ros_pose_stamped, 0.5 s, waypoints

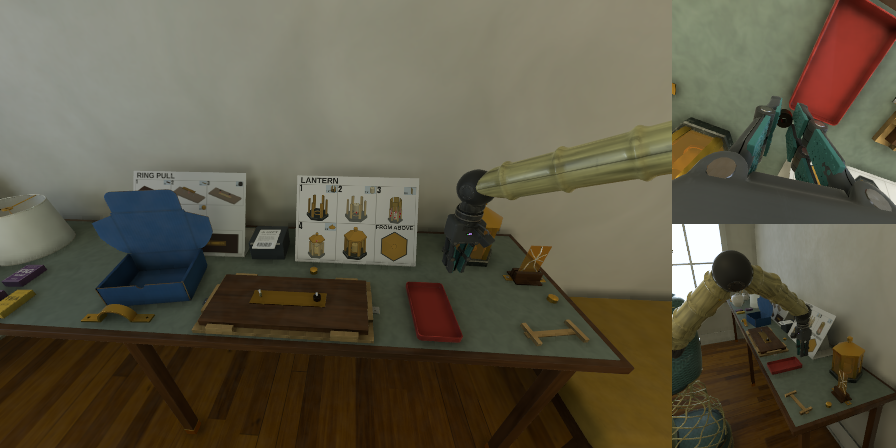R 685 -375 872, 1 -1 -100, 2 100 -1, 18. Camera 139 -6 1349, 85 -5 -52, -6 -100 0
pose: {position: {x: 0.6853, y: -0.3752, z: 0.8724}, orientation: {x: 0.010, y: 1.000, z: -0.004, w: 0.004}}
gripper: {position: 0.0182}

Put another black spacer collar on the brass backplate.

pose: {position: {x: 0.7121, y: -0.3213, z: 0.8722}, orientation: {x: -0.028, y: 1.000, z: -0.004, w: 0.003}}
gripper: {position: 0.0106}
